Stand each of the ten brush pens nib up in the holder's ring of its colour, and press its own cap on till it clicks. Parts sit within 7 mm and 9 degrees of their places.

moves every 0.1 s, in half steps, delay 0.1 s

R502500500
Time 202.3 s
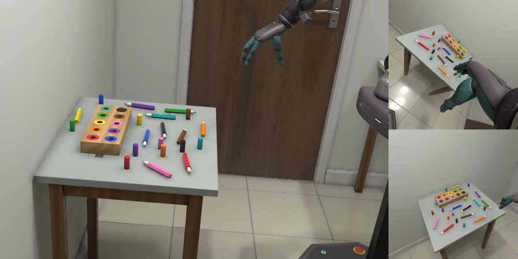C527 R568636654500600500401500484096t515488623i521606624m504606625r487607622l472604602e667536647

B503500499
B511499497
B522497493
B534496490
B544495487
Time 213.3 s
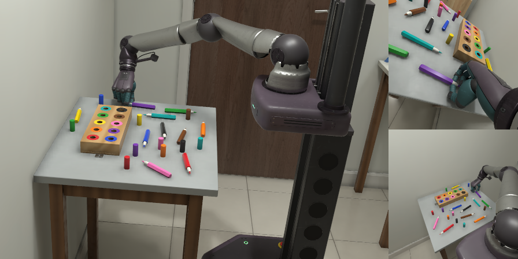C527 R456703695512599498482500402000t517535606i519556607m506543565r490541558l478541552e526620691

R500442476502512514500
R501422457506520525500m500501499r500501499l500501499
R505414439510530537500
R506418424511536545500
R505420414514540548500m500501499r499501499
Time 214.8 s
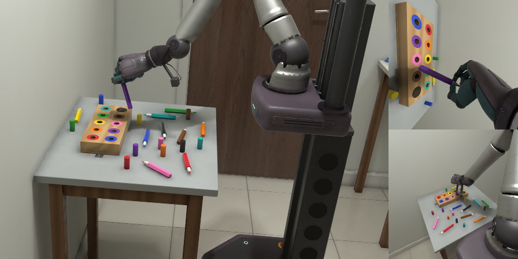C527 R452660647452561563419495442001t517535606i519556607m506545562r490543556l478542551e537551657

R492498394561550531500e355574347
R490508384569554526500e349608337
R493512392564550520500e373616346
R498516409554540512500e407608369
R503524441535526507500
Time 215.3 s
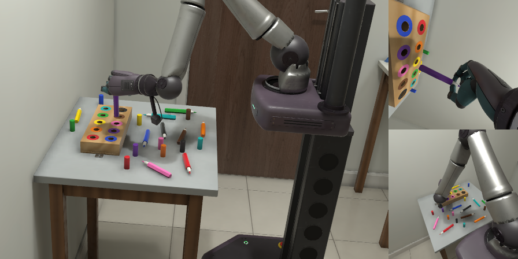C527 R450659628471521593405498470001t517535606i519556607m506545562r490543556l478542551e511568627

R503530469
R502530490
R502524498
hold
R500506502500500500500
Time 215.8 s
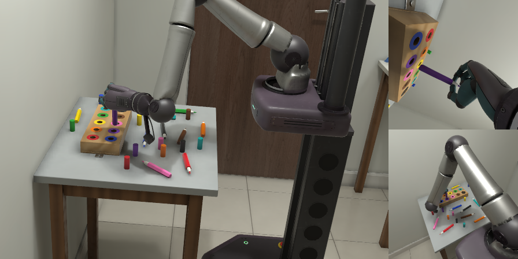C527 R451663623476512596403499476001t517535606i519556607m506545562r490543556l478542551e506576621

hold
hold
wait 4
R503500506
hold
hold
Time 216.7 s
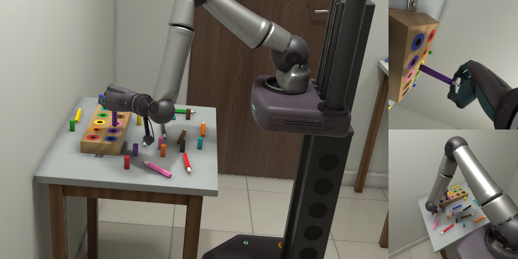C527 R450664624476512596403499476001t517535606i519556607m506545562r490543556l478542551e506577621

hold
R500498502
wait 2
R502502502501500504500
R502506500499500506500
R502510500499500506500
R502512500499500504500
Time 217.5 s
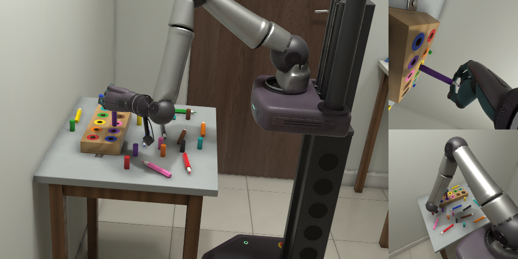C527 R450664624476512596403498476001t517535606i519556607m506545562r490543556l478542551e506578620

R502516502
R502520502
R502522502
R502520502
R502514502
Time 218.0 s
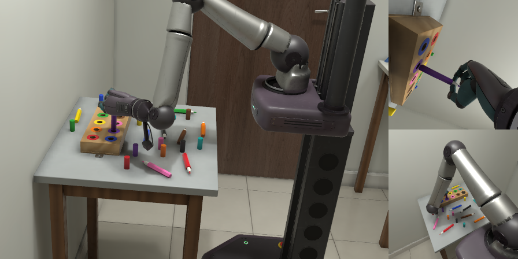C527 R450668624476512596403496476001t517535606i519556607m506545562r490543556l478542551e504581619

hold
hold
R502500502
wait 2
R502510502
R502522502
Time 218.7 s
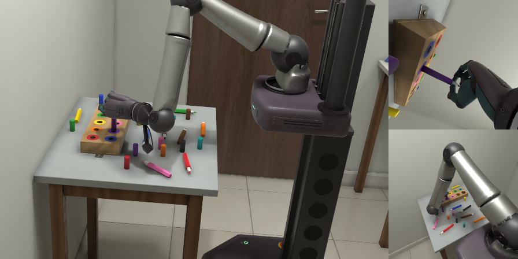C527 R450670624476512596403496476001t517535606i519556607m506545562r490543556l478542551e503582619

R502532502
R500534502
R502530502
R502522502t500503498i500496498
Rt500501500i500499500
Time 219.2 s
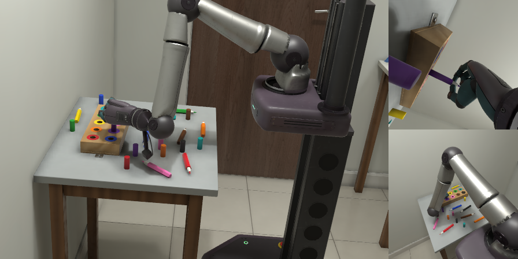C527 R450675624476512596403496476001t517535606i519556607m506545562r490543556l478542551e501587618

R502502502t500499500i500501500
R500494502t500496500i500503500
R502490502t500495500i500505499
R502486502t500492500i499509499m500499505r500500503l501498503
R504480501498500500500t500497500i499507500m500498507r500499504l500499503e504484514
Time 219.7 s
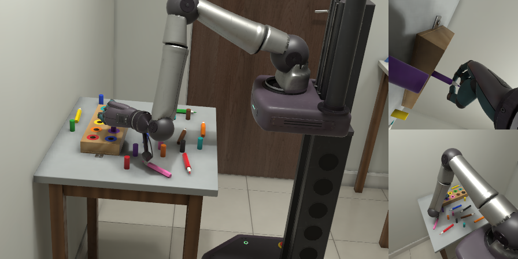C527 R450676624476512596403496476006t517531606i519559608m506545562r490543556l478542551e501588617

R511464494488496500500t500499500m500499508r500498507l501498505
R520452485474490500500m500500507r500499504l500499503
R536450468453482497500m500500505r500501504l500500502
R549460454434474494500r500500502l500500502
R558470444421468486500r500500502e569398592
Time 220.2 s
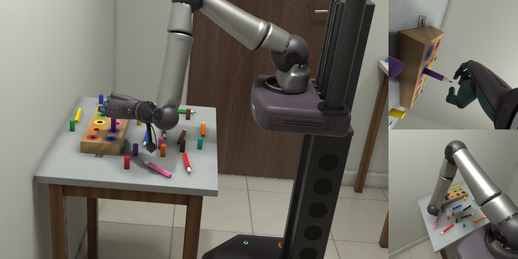C527 R453670620470528591405492471012t517528606i518566608m506543573r490542563l478540556e507575625

R564480442414464479500m500500501e579402607
R563488440414462469500r500500502l501500502e589412618
R563498440415460461500e593428619
R561518440420458452500r500499501e582460623
R559540440423456445500r500499501l500499501
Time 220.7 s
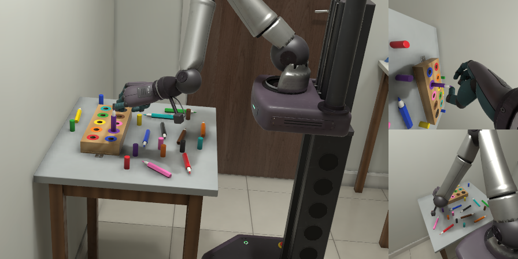C527 R464669608461573557411487456012t517528606i518566608m506543574r490541565l479540559e520560643

R556562441428454438500
R554580441431452434500
R550590442439452431500
R546594444445454432500
R535588454459460444500
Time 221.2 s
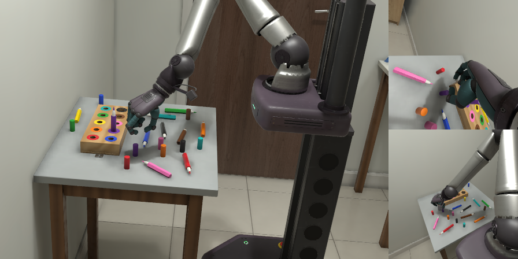C527 R477684593494600501427496432012t517528606i518566608m506543574r490540566l478539560e523567664

R525578466471470458500
R515558481484482476500
R509536493
R506518499
hold
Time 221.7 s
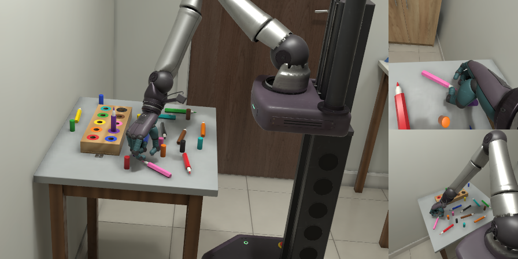C527 R482697586519597486439500421012t517528606i518566608m506543574r490540566l478539560e515577662

hold
hold
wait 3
R502498498
hold
hold
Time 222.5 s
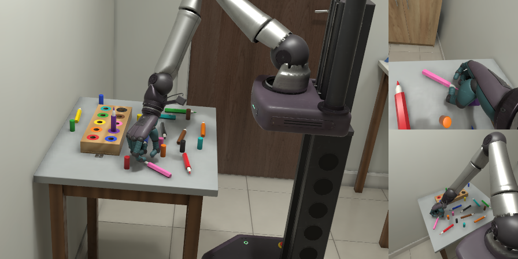C527 R482697586519597485439500421012t517528606i518566608m506543574r490540566l478539560e515578663

hold
hold
R500514502500504500500
R501528504498508500500
R501538504
R501536504
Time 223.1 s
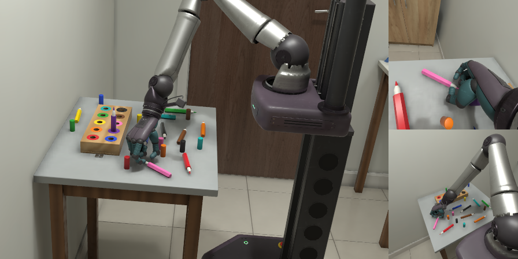C527 R482701586519597484436500423012t517528606i518566608m506543574r490540566l478539560e514582665

R502524502500502500500
hold
hold
Rt500504501i500495501
R500502500
Ri500495500
